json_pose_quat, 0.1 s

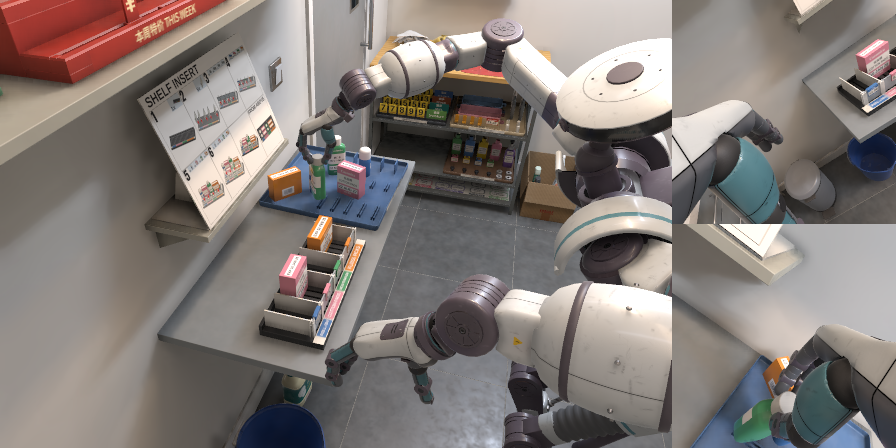R 843 -263 181, 0 -1 -100, 100 9 0, 23, tips 21 36 153, 31 77 154, 6 81 154. L 439 505 262, 0 0 -100, -100 0 0, 119, tips 22 14 152, 30 -130 154, 6 -130 154. Base. Camera 342 1014 972, 26 -75 -61, -95 -33 0
{"right": {"position": [0.843, -0.263, 0.181], "rotation": [0.002, 0.675, 0.738, -0.002], "gripper": 0.023, "thumb": [0.021, 0.036, 0.153], "index": [0.031, 0.077, 0.154], "middle": [0.006, 0.081, 0.154]}, "left": {"position": [0.439, 0.505, 0.262], "rotation": [0.001, 0.707, -0.707, 0.001], "gripper": 0.119, "thumb": [0.022, 0.014, 0.152], "index": [0.030, -0.130, 0.154], "middle": [0.006, -0.130, 0.154]}, "base": [0.000, 0.000, 0.000]}

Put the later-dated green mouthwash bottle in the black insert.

{"right": {"position": [0.828, -0.273, 0.188], "rotation": [-0.001, 0.608, 0.794, 0.003], "gripper": 0.008, "thumb": [0.023, 0.057, 0.146], "index": [0.030, 0.064, 0.149], "middle": [0.006, 0.073, 0.151]}, "left": {"position": [0.438, 0.506, 0.262], "rotation": [0.001, 0.707, -0.707, 0.000]}}
